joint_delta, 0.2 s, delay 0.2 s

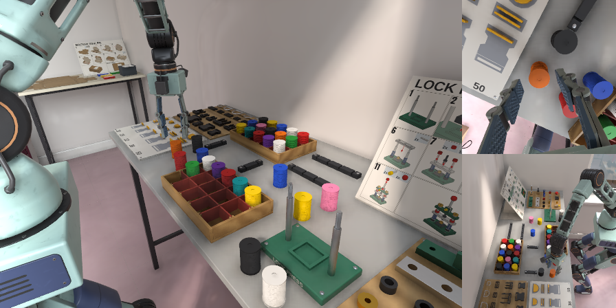R joints -24 41 34 95 -27 53 17, 381 389 869, -1 0 -100, 78 -63 0, 56. Torso joints 312. Base. Camera 168 -448 1184, 39 81 -43, 89 -46 -5

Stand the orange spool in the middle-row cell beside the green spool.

R499505495508496485503500 B500500500
